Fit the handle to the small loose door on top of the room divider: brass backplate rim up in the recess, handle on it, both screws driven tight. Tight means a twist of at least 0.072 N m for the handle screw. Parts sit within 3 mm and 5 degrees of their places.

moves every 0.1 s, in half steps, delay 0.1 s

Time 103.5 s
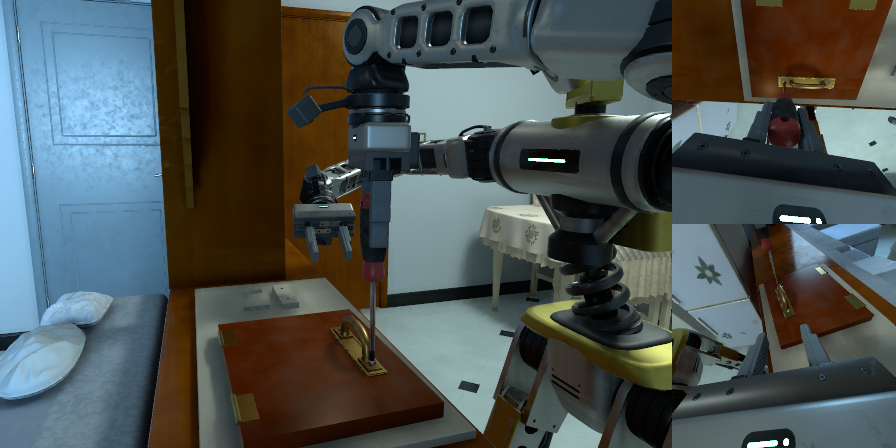C510 R502548437514541410401500484045e539511541 L514529378500600500489500599033e560483324

L501490498500462500500
L501490498500430500500
L502494501500402500500
L502498501502390501500e507478504
L502500501502388501500
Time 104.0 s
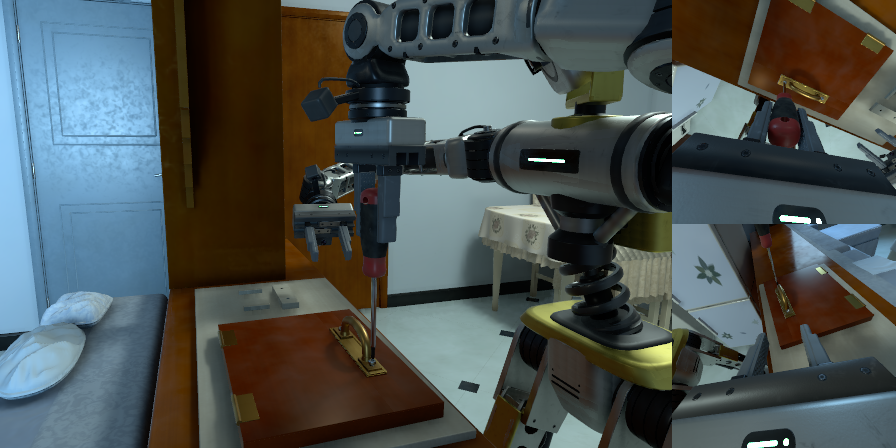C510 R502548437514541410401500484045e539511541 L514528378500600500443501582033e561481324

L502500501500386500500
L501500502500386500500
L499500504499386502500e508474508
L499498502499388502500
L501498502500388500500
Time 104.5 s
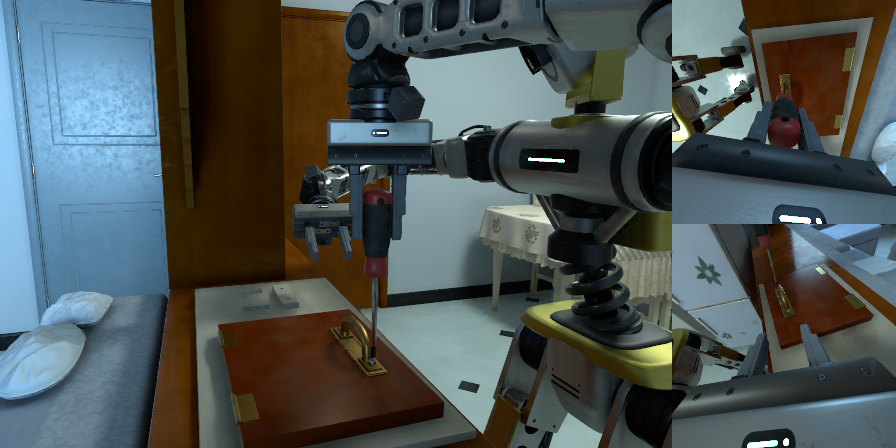C510 R502548437514541410401500484045e539511540 L514528378500600500400500491033e563475325

L499500502500386500500
L498500501500386500500e509474513
L499500502500386500500
L500498500500386500500
L498498499500388500500
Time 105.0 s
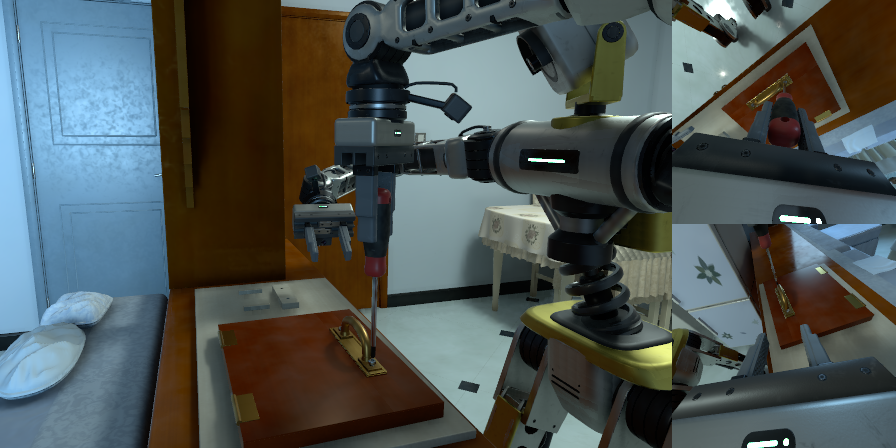C510 R502548437514541410401500484045e539511540 L514528379500600500458500409033e565469328

L498500499499388502500e510470517
L498500501499386502500
L498498501500386500500
L498500499500388500500
L499500498500388500500e512470524
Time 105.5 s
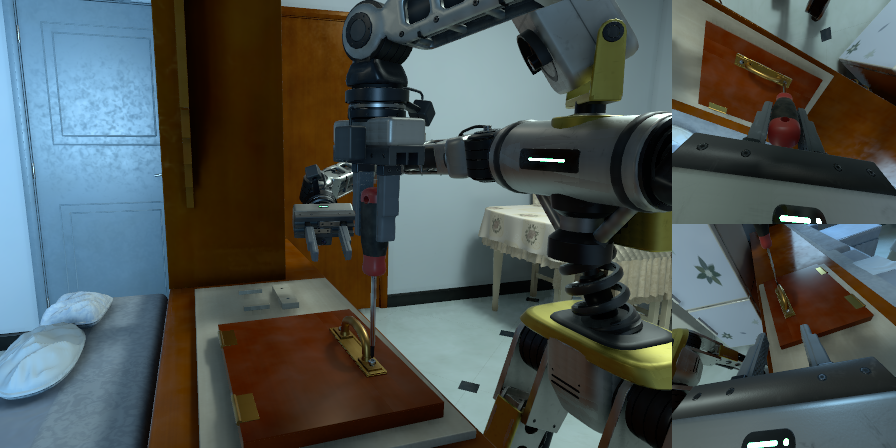C510 R502548437514541410401500484045e539511541 L513528379500600500559500419033e567462332

L499500498500386500500
L499504498500386500500
L499512498500402500500
L500510500500482500500
L501506502500568500500
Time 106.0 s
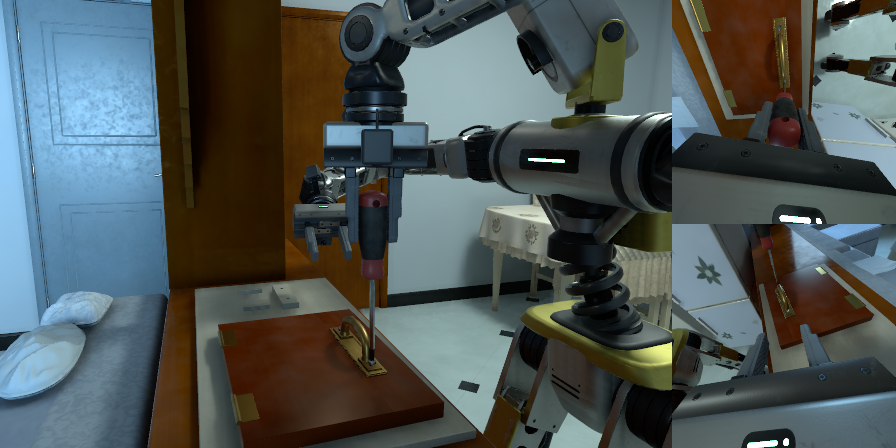C510 R502548437514541410401500484045e539511540 L513529378500600500600500507033e570455338

L501504502500610500500
L502504501500618500500
L502504501501620498500e490528477
L502504501501620498500
L502504501501620498500
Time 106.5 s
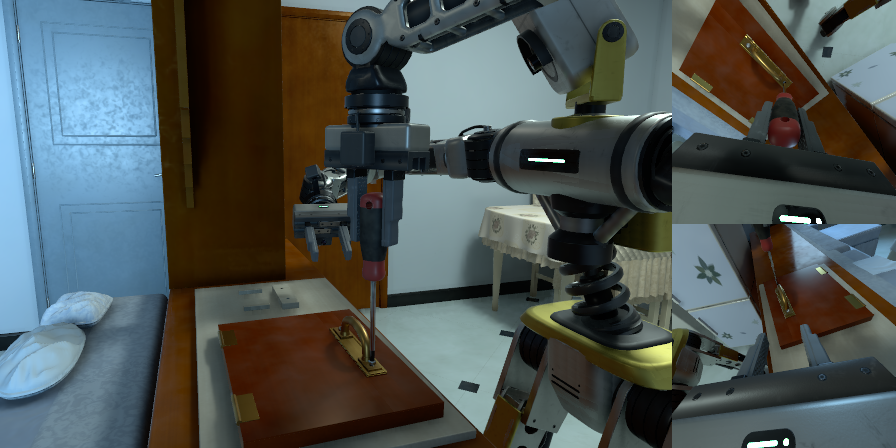C510 R502548437514541410401500484045e539511541 L513529379500600499570500428033e567461333

L502504499502620499500
L502504499502620499500e493528481
L502504499501620498500
L502504499500620500500
L502504499501618498500
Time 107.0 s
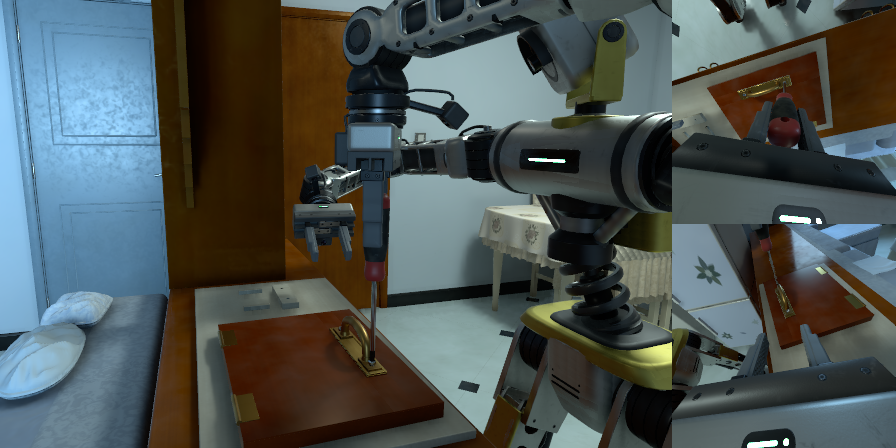C510 R502548437514541410401500484045e539511540 L514529379500600500468500405033e565469329

L502504499501618498500e493524488
L501504498501620498500
L501504496501620498500
L501504496501620498500e494524490
L501504498501620498500
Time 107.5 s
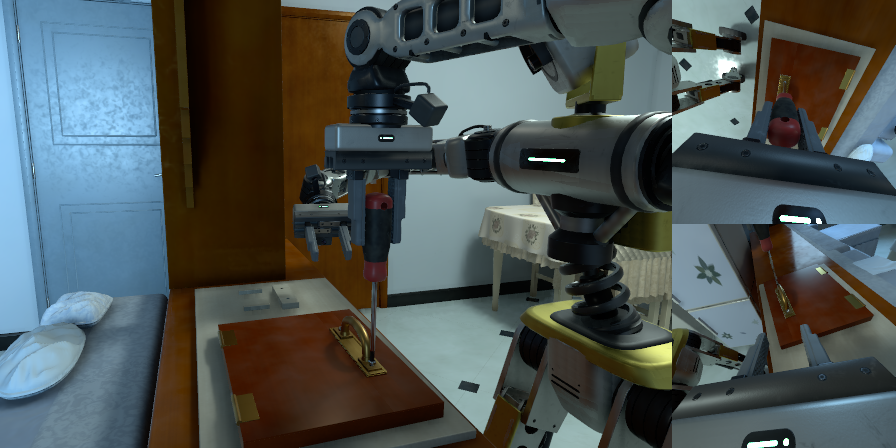C510 R502548437514541410401500484045e539511541 L514529378500600500401500484033e563475325

L499504498500620500500
L499504498501618498500
L499504498501618498500e493520496
L498504499500620500500
L498504499500612500500
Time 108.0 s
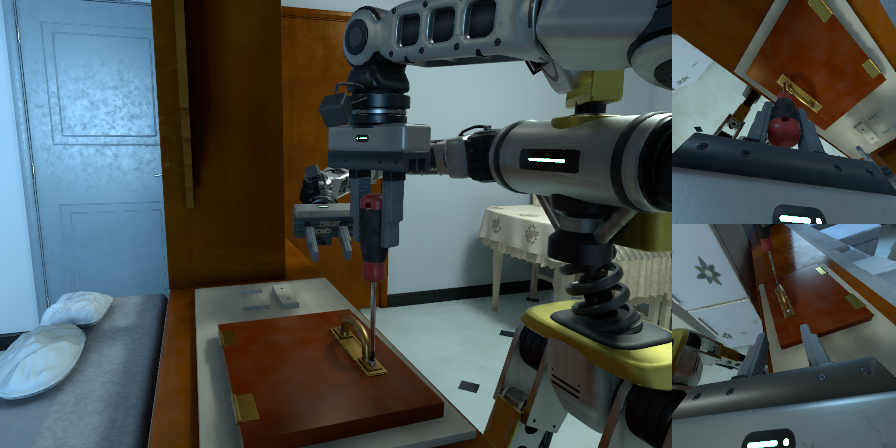C510 R502548437514541410401500484045e539511540 L514529378500600500440500580033e561481324

L498504499500570500500
L498504499500528500500
hold
hold
L501496498500482500500
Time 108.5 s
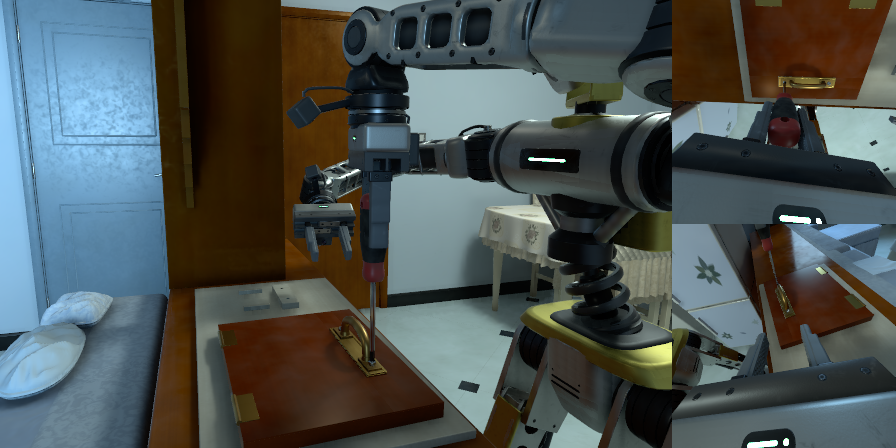C510 R502548437514541410401500484045e539511540 L513529378500600500489500599033e560484324

L501490498500460500500e506484502
L501490498502428501500e508480502
L502494501502402501500e508480502
L502498501500390500500
L502500501500388500500
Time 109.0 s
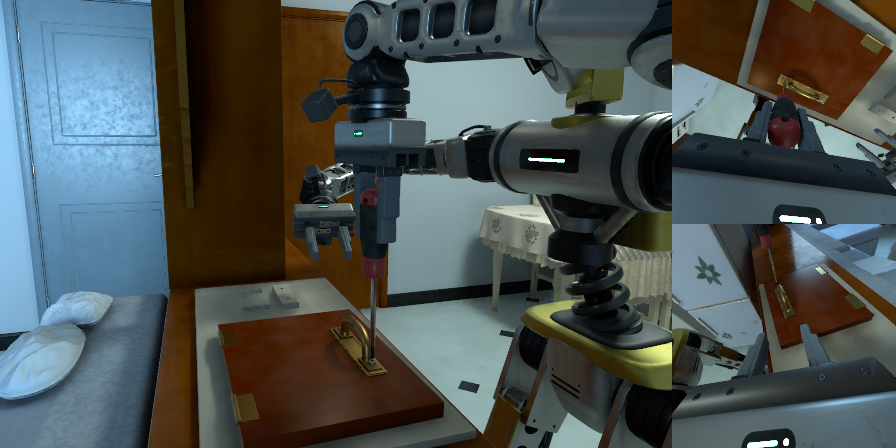C510 R502548437514541410401500484045e539511540 L514528378500600500443500582033e561480324

L502500501500388500500
L502498501499386502500e509476506
L501500502500386500500
L501500502500388500500
L499500502500388500500e508474510
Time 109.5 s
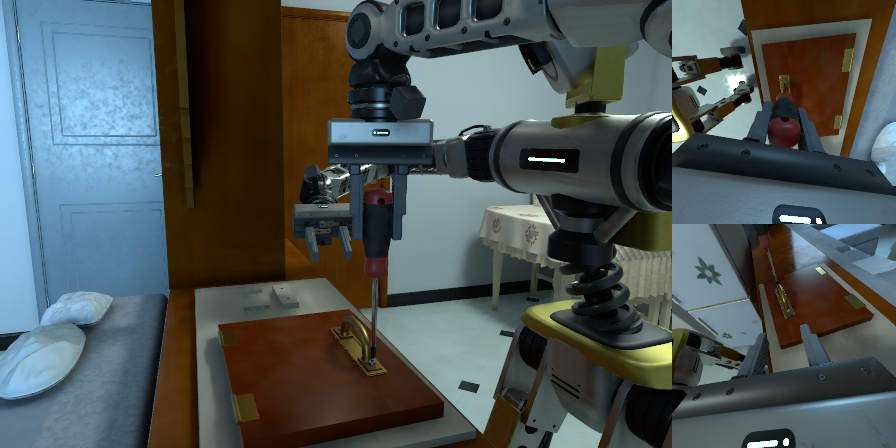C510 R502548437514541410401500484045e539511540 L514528378500600500400500491033e563475325

L499498502500386500500
L499498502499386502500
L498500501499386502500
L498500501500386500500e508474515
L498498501500388500500
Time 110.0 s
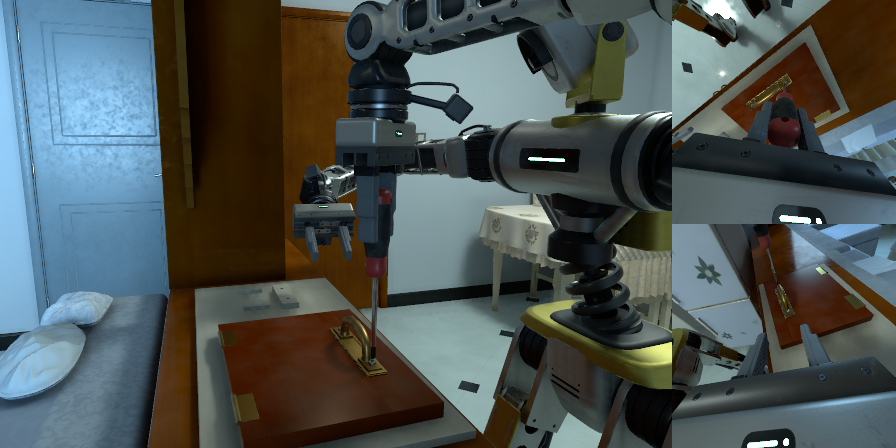C510 R502548437514541410401500484045e539511540 L514528378500600500458500409033e565469328

L499498502500388500500
L498500499500386500500e510472517
L496500499500386500500
L498498499500388500500
L499500498499388502500
